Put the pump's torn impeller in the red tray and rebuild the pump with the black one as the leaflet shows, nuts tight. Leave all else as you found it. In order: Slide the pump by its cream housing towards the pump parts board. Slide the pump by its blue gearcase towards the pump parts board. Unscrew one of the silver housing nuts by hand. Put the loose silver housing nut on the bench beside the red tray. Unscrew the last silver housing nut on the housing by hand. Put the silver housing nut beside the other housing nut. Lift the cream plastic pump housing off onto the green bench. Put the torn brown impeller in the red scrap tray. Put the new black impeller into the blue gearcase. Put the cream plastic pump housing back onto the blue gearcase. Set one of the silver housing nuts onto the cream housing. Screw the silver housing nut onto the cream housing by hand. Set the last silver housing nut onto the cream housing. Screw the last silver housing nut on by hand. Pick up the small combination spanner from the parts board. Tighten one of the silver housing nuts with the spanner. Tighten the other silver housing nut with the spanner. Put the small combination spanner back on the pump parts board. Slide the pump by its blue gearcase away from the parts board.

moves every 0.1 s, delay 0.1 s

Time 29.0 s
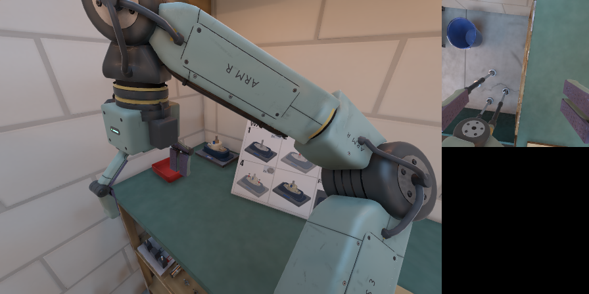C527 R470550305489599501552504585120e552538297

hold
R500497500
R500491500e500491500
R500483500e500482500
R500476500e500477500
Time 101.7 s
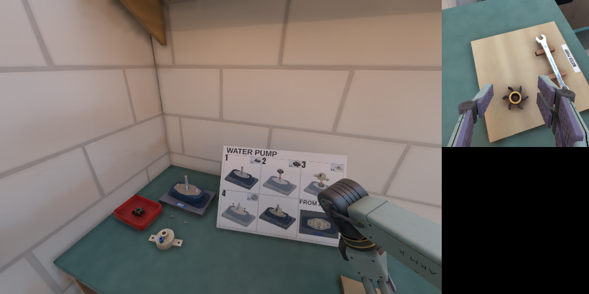C527 R591616295545582465438500422063e582554229

R500501500
R499507501500498499500
R499514501500496499500
R499518501
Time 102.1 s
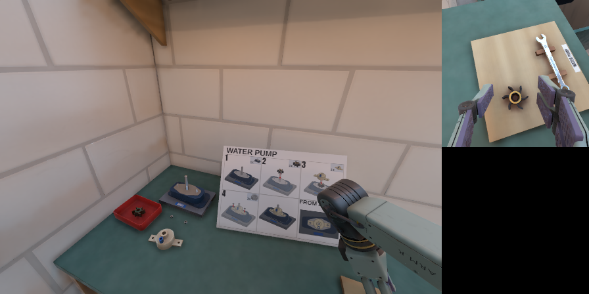C527 R590617295545582465439500421063e582554229

R500519500
R500518500
R500515500
hold
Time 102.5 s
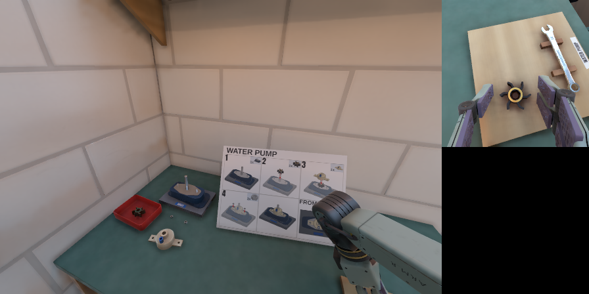C527 R590625295547582466441500419063e583558230

R500503500
hold
R500500500500500500478
hold
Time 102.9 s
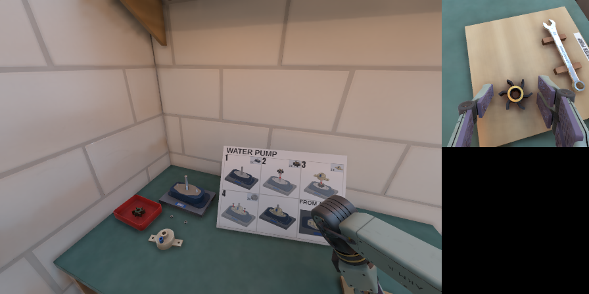C527 R590627295547582466441501419063e584559230

hold
hold
hold
hold
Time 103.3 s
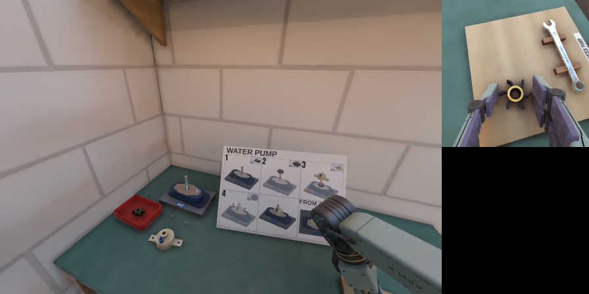C527 R590627295547582466441501419047e584559230

hold
hold
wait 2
R500490500
R499478501500499501500
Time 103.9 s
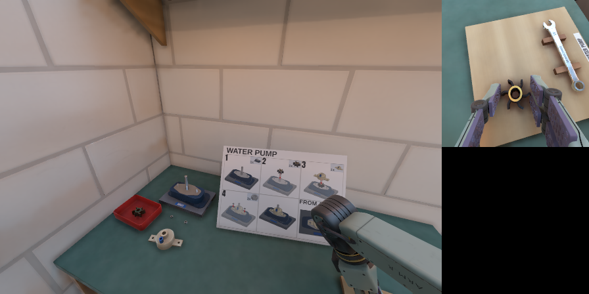C527 R590627295547582466441501419042e584558230

R492469504500496500500e495487500
R481466509500492500500e495486504
R464471517499486500500e499491514
R450478523499480500500e502496525
